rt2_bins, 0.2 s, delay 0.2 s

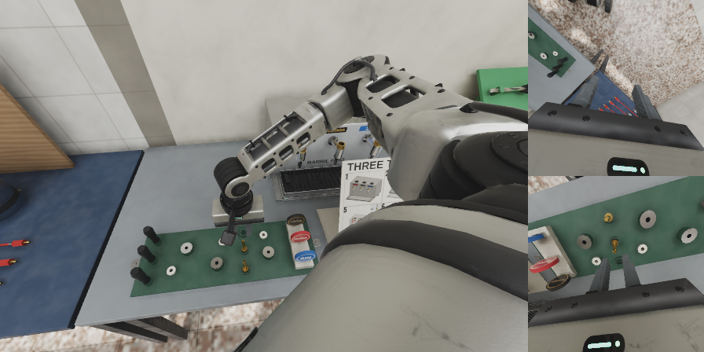R 335 -185 849, 0 0 -100, 57 82 0, 23. L 320 329 1159, 1 0 -100, 0 100 0, 61. Base. Head -42 47. Camera 100 -53 1347, 51 -45 -73, -66 -75 0

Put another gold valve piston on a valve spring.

0 127 128 113 128 128 128 202 128 128 128 128 128 128 114 128 128 128 128 128
